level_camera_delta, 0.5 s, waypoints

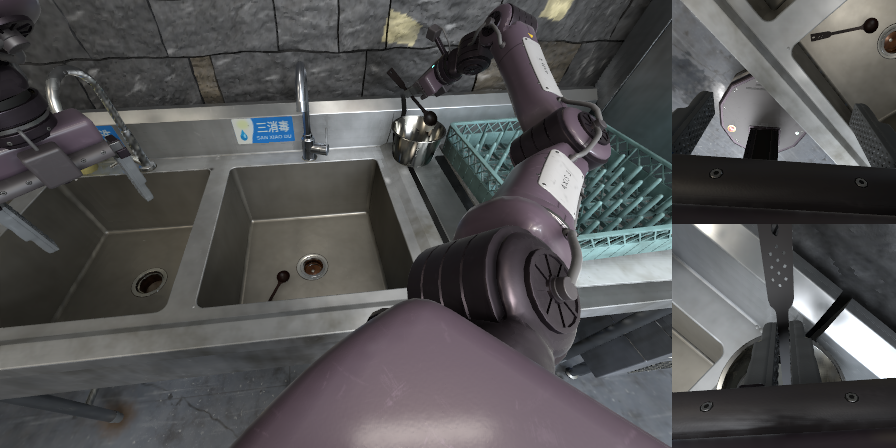R 214 320 797, -41 64 65, 65 -29 70, 8. L -319 261 250, 0 100 0, 63 0 78, 110. Camera 812, 0 75 67, 100 0 0

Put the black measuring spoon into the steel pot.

R534505537499509513492 L500500500500500500500
